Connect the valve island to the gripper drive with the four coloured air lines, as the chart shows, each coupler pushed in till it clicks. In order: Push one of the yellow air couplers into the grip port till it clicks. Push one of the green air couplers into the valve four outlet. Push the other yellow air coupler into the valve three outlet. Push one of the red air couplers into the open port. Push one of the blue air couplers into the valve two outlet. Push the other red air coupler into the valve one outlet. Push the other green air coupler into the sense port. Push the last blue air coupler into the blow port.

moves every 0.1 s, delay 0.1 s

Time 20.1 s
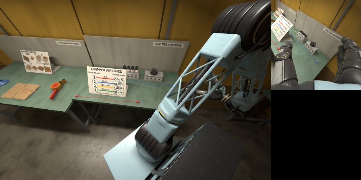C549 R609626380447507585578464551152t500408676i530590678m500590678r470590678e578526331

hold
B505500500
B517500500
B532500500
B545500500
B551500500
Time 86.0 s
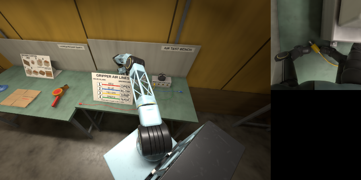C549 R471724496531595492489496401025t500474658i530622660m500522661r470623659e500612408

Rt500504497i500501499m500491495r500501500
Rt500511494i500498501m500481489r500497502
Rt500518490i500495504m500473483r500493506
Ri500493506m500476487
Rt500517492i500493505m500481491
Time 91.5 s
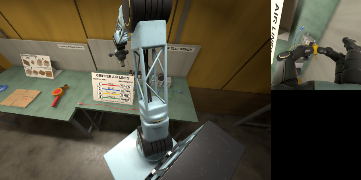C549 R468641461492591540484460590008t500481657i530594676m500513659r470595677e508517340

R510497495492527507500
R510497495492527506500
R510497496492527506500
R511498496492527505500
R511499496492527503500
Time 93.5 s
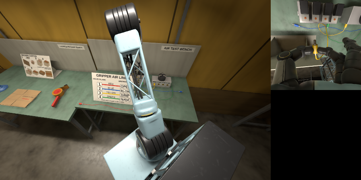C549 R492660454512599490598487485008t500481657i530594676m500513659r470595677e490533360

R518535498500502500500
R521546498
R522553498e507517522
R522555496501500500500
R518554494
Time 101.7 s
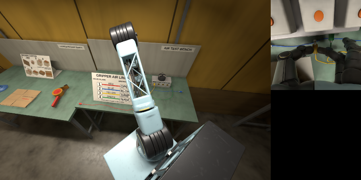C549 R507714452514599509596489474008t500482658i530594676m500513659r470595677e487552378

R500500500501500500500
hold
R500499500501500500500
hold
hold
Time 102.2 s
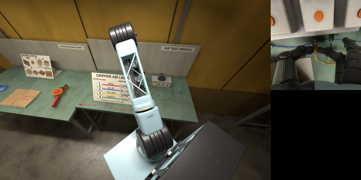C549 R508714453514598511596489473008t500482658i530594676m500513659r470595677e487552377

hold
R500500503
R501500506
R502501508499501500500
R502501508
R501500508
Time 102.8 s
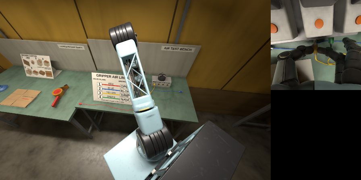C549 R508714455514598510596489473008t500482658i530594676m500513659r470595677e487553379

R501499508
R501500508
R501500508e506502504
Re506500502
R500499503
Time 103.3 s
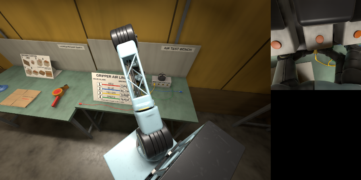C549 R509714459515598509595488473008t500482658i530594676m500513660r470595677e488555381

hold
hold
R500500503503499499500
R500500502507499498500
R500499502508499498500
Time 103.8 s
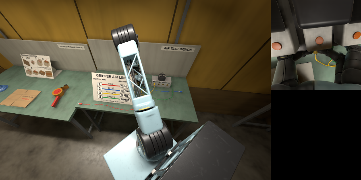C549 R509714459515598513595489472008t500482658i530594676m500513660r470595677e487554380

R500498501507498498500
R499498502507498498500
R499498501507499498500
R499497501505500498500
hold
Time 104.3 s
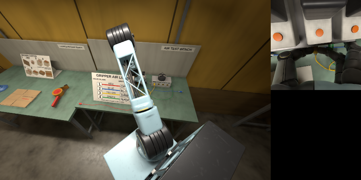C549 R509715459518595524596489473008t500482658i530594676m500513660r470595677e483553377

hold
hold
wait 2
R500498500t500515491m500477486
Rt500505497m500491496
Rt500499500m500499500
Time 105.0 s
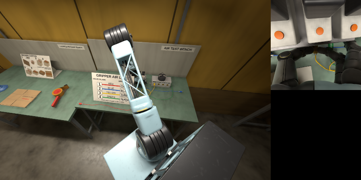C549 R509714459519595526595489472008t500482659i530594676m500513660r470595677e481553376

R499499500m500501500
Rt500499500
Rm500500499
Rt500497499m500501499
R500500500m500501499
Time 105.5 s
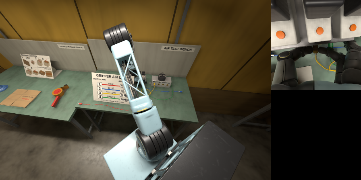C549 R509714459519595526595489472012t500480659i530594676m500516660r470595677e481553376

R500500499t500498500
R499500492495500501500t500500501m500501500
R498500485491500502500t500503500i500531481m500499500r500530480
R499503486t500507499m500495500
R500507490
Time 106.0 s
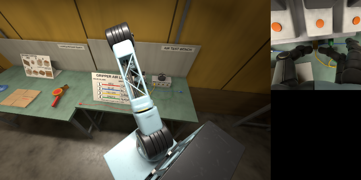C549 R508715455517597519596488473012t500480658i530617663m500516660r470617663e483552376

R499506494499500500500t500505499m500495500
R501502498t500504500m500495500
R501499503t500503500m500495500
R501498506t500499500m500495500
R501498508t500503498i500499500m500494497r500500501
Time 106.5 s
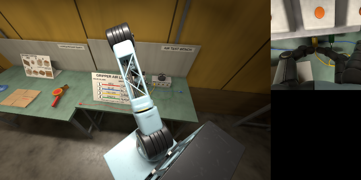C549 R508716454517597518596488473002t500485658i530624657m500511661r470624657e483553377

R502498510t500510494i500495505m500483490r500495505
R502499511t500517489i500493506m500474481r500493506
R502499512t500518489i500492506m500472479r500491508
Ri500492506r500492506
R502499508i500492506r500492506
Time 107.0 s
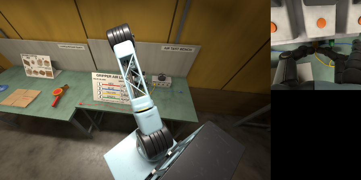C549 R508716456517597518596488474000t500486657i530616664m500510660r470617664e484554378

Ri500492505r500492506
Ri500492505r500492505
Ri500492505r500495503
Ri500492505
Ri500492505r500496502
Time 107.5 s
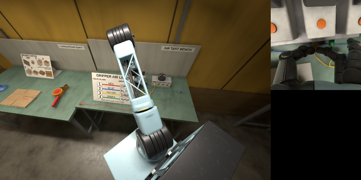C549 R508716456517597518596488474000t500486657i530604672m500510660r470606671e484554378

R502498507
R501498503i500497501r500495503
R501499500i500499500r500496502
R501499500t500512492i500507496m500480486r500504498
Rt500502498i500517490m500495495r500514491
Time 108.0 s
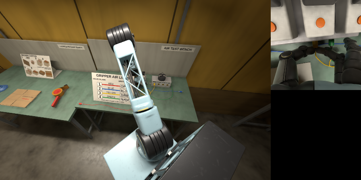C549 R508716456517597518596488474000t500486657i530599675m500509660r470601674e484553378

Rt500495501i500521486m500507500r500520486
R501499501500500500500t500494501i500519486m500508500r500517487
Rt500494501i500513490m500508501r500512491
R500500500t500495501m500504501
Rm500501500
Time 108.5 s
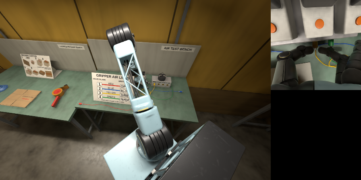C549 R509715456517597518596488474014t500481658i530624658m500518660r470624658e484553378

R500499499t500499500
R500495497t500501500
R499490495
R499485492
R501481491
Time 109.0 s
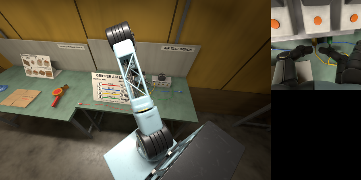C549 R508712454517597518596488474015t500480658i530625657m500518660r470624658e484550375

R509479493
R516481496499499499500t500498500m500502500
R519486495499496499500t500495500m500505500
R518492492499493499500
R518495488500491498500
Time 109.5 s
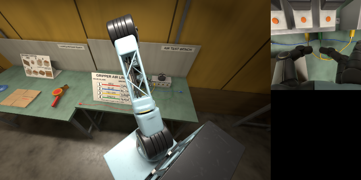C549 R515703451518597519597487478020t500477658i530625657m500521660r470624658e488544370

R517496485501489497500
R515497482502486498500
R515498480502485498500
R514499477503483497500
R511499473505480496500
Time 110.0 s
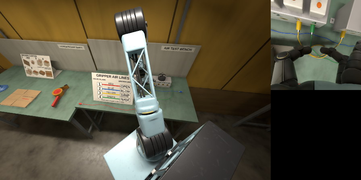C549 R524702440516595527598482506024t500475658i530625657m500523660r470624658e498535365

R512498468505477496500
R512498466504474495500
R511499465502474492500
R509499465499475490500
R507499467495476489500
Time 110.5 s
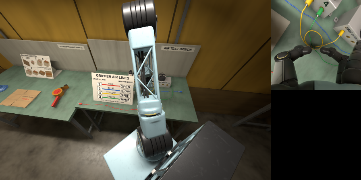C549 R529701425511592538585471545024t500475658i530625657m500523660r470624658e505529360

R507499468491478487500
R504500469487480486500
R501501470485481485500
R500502471483483485500
R497503472482485485500
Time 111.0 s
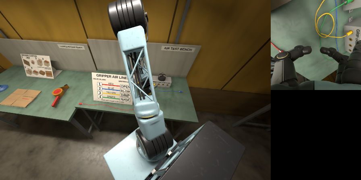C549 R532701405522595523547469582024t500475658i530625657m500523660r470624658e492528353

R495503475483487487500
R495503477485488489500e484505499
R495504479487490491500
R494505480489492493500
R493506480490492494500
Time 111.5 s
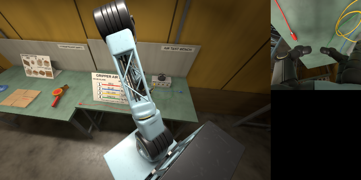C549 R530703393537593506523485596024t500475658i530625657m500523660r470624658e483530352

R493506480491493495500
R493507479492494496500
R493509477494494497500
R493514475
R492518476
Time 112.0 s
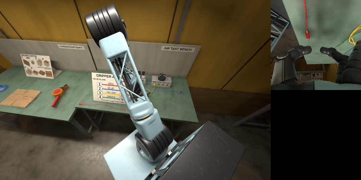C549 R527707380543590500511495599024t500475658i530625657m500523660r470624658e473535352

R494520483499500500500
R497521491
R499517497
R500512500
R500506500
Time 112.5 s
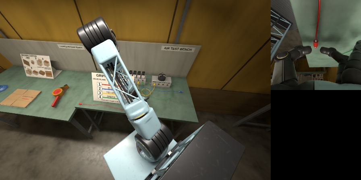C549 R525717375543590499511496599024t500475658i530625657m500523660r470624658e463545357

hold
hold
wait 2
R500501500
R500503500
R500505501500499500500
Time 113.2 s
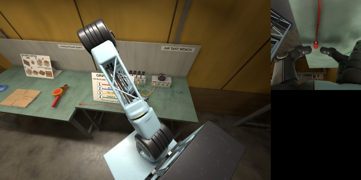C549 R525718375543590499511496599024t500475658i530625657m500523660r470624658e463545357

R501506501
R501506501
R500505501
R500504500
R500504499
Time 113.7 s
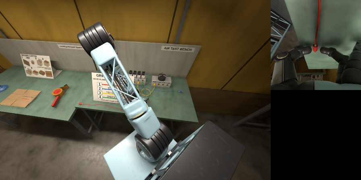C549 R525721376543590499510496599024t500475658i530625657m500523660r470624658e461548359

R500504500
R500504500
R500504500
R499504500
R499504500
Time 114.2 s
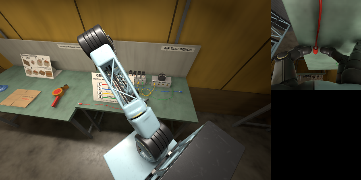C549 R525723375543590499510496599024t500476657i530625656m500523660r470624658e459551360

R500505501
R500499501
Rt500498502
hold
hold
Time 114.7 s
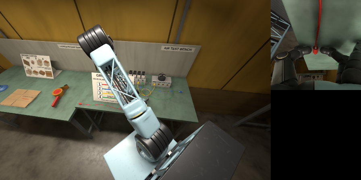C549 R525723376543590499510496599025t500475658i530626656m500523660r470624658e459551360

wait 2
Rt500504500m500497500
Rt500505500m500495500
R500501500t500505500m500495500
Rt500504500m500495500
Rm500495500
Rt500503500m500495500
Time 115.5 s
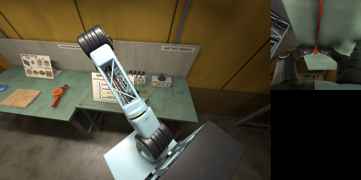C549 R525723376543590499510496599014t500480658i530626656m500517660r470624658e459551360

Rt500501499i500499501m500496498
Rt500508495i500496504m500485491r500498502
Rt500514491i500492507m500476484r500494505
R500500500t500514491i500491508r500490508
Rt500516491m500475483
Ri500491508r500492506
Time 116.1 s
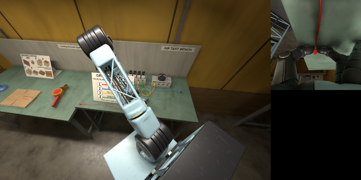C549 R525723376542591500510495599010t500481657i530623658m500514659r470616664e458551360

Rt500518490i500490508m500472482r500492505
Ri500490508r500492505
Rr500493504
R501498498r500492504
R500493498
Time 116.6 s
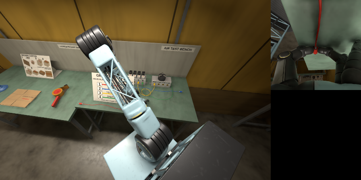C549 R525722376542591501510494599009t500482658i530621661m500514660r470605671e458551359

R502486501i500491507m500472480r500494503
R507480506i500492506r500494503
R514478513t500514491i500494504m500476484r500493503
R520478518t500511493i500494504m500481488r500493503
R525478520t500509495m500485491r500494502
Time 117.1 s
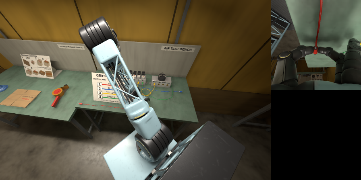C549 R528715378542591500510496599009t500482658i530609670m500514660r470596676e467542357

R528478519r500498501
R532477517r500501500
R535476514t500508496i500501499m500486492
R538476510t500510494m500483490r500502499
R539477506t500512493i500501499m500481488
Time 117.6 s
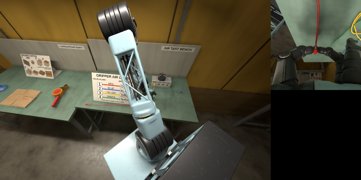C549 R545701389542591499510496599009t500482658i530606672m500514660r470593677e491530355

R539477503t500513492i500498501m500478486
R538477500t500515491i500496502m500475484
R538477498t500517490i500496502m500473482r500501500e530485485
R538477497t500518489i500496502m500472480e529486484
R538478497i500496502e527487484
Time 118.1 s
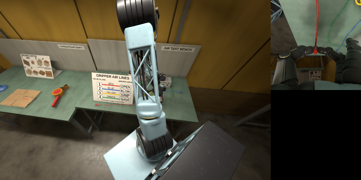C549 R564690390542591499510496599009t500482658i530603673m500514660r470594677e505522349

R538478496i500496502e525488483
R538478495t500516490i500496502m500474482r500499500e523489482
R537479495t500517489m500472480e522490482
R537479494500500499500i500498501e521491483
R537479494r500501500
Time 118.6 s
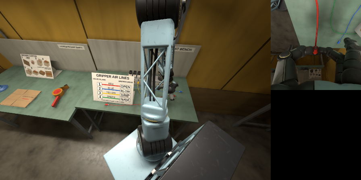C549 R587677387542591499510496599009t500482658i530597676m500514660r470594677e522515338

R537479494500499500500t500516490i500498500m500474482
R536479494500498500500t500513492i500498501m500478486r500498501
R537479493500497500500t500512493i500497501m500479487r500498500
R536479494499496501500t500514492m500477485r500499500
R536479494498495501500t500516490i500499500m500474482r500501499
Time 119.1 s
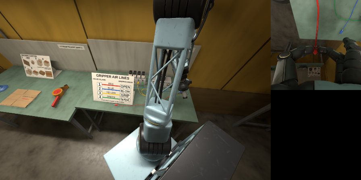C549 R607666384541591501506496600009t500482658i530594677m500514660r470592677e533511328

R537479494498495501500t500517489m500472480
R536479493498494502500
R536479493498493502500r500501500
R536480494498492502500
R536480495497491501500
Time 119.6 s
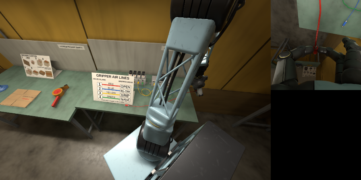C549 R626654381538593502494500600009t500482658i530594677m500514660r470594676e541510321

R535481496495490501500
R534482496494489501500
R531484498494488501500
R527486499493488501500
R519491503492487500500
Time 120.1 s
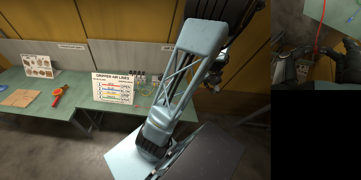C549 R643646380535594500476509597009t500482658i530594677m500514660r470594676e547511320

R510498508492485499500
R497507515492482499500
R484517521493479500500
R473525526495477501500
R467529529498477503500
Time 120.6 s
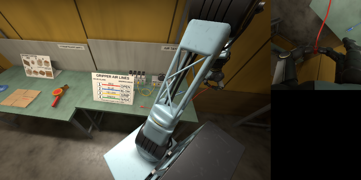C549 R644649387535594498443522579009t500482658i530594677m500514660r470594676e552514326

R463530529501478505500
R463531527504479506500
R463530527507480507500
R465529525508481508500
R465529525509483509500
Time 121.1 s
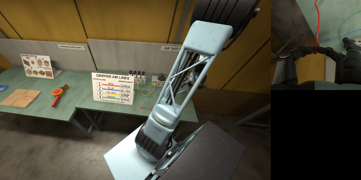C549 R626664401525596513417514554009t500482658i530594677m500514660r470594676e556516328

R463532527510483509500
R462533528510484508500
R460534528509485507500
R459534530508487506500
R458535531507490504500
